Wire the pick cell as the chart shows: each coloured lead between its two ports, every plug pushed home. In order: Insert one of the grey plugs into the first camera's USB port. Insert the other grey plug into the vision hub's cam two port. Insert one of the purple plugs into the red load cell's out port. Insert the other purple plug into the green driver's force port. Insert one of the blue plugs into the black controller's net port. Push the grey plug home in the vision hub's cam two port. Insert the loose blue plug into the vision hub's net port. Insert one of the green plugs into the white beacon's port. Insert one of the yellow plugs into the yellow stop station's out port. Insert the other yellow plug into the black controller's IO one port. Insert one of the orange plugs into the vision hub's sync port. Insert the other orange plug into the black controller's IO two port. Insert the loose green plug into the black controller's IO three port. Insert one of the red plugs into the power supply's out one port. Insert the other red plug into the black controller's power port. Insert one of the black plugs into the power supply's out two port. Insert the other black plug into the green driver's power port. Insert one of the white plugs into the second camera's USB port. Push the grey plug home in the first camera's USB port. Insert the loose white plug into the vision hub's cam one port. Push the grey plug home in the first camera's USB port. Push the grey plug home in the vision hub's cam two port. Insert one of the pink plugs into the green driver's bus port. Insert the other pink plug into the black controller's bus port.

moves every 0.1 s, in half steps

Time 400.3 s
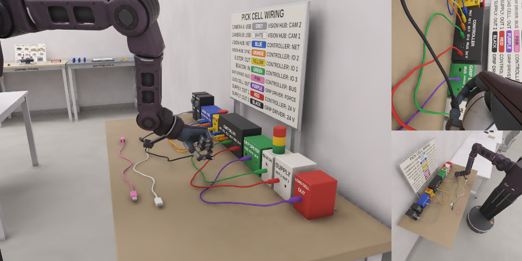C518 R506588452559572464555497583002t514528591i515548592m506538553r491536547l482535543e467493424

B459446524
B461450523
B464454521
B467457520
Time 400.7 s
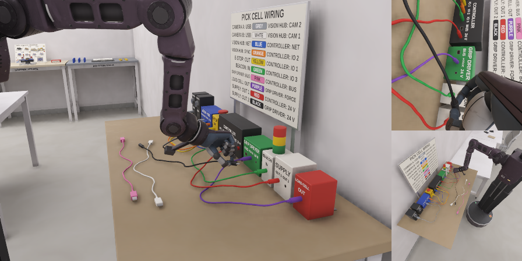C518 R521588442561572468549497587002t514528591i515548592m506538553r491536547l482535543e484493411

B471463517
B475468515
B478473513
B483479510
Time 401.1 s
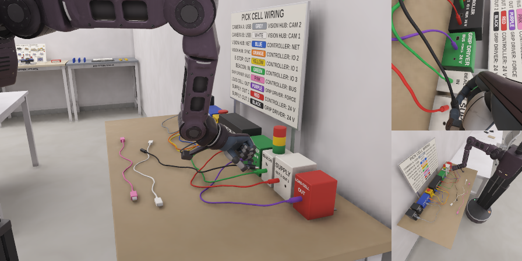C518 R531588435563572471545496589002t514528591i515548592m506538553r491536547l482535543e496493403

B488485507
B494491504
hold
hold
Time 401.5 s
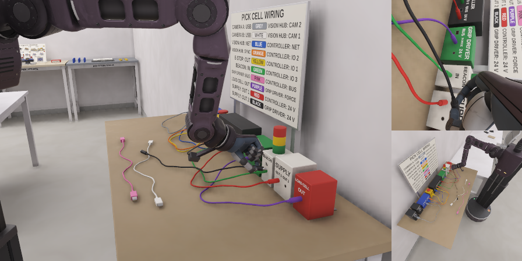C518 R535588433563572472544496590002t514528591i515548592m506538553r491536547l482535543e499493401

hold
hold
hold
hold
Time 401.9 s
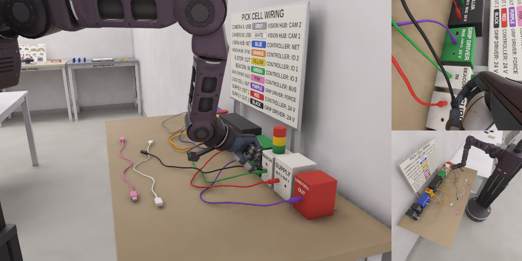C518 R535588434563572472544497590002t514528591i515548592m506538553r491536547l482535543e499493401

hold
hold
R494498496500488500500
R489498490502474499500
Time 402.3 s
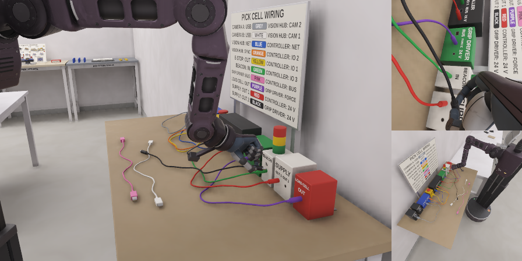C518 R534588434564572473543497590002t514528591i515548592m506538553r491536547l482535543e499493401

R484500483502460499500
R480504480502452499500
R480506480502448499500
R480508480502446499500t500506498i501493496
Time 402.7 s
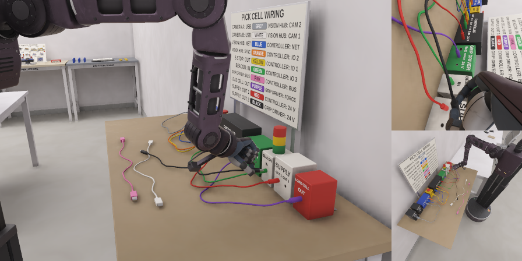C518 R532589431569572493515495599002t514528591i515548592m506538553r491536547l482535543e499491400

R480510480502444499500t500505498i501494496
R480512480503446501500
R482512484503456501500
R486510489501468502500i501494497
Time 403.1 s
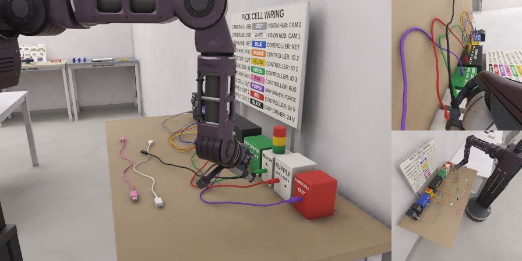C518 R528591428567572518481494598002t514528591i515548592m506538553r491536547l482535543e499493400

R491506495500482500500
R497502499500492500500
hold
R498498501
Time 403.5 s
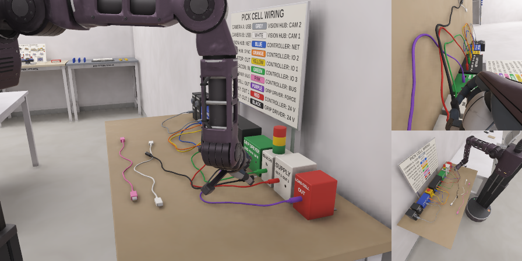C518 R528592427565572524473493596002t514528591i515548592m506538553r491536547l482535543e499494400

hold
hold
R512506501501500502500
R524512500499498503500
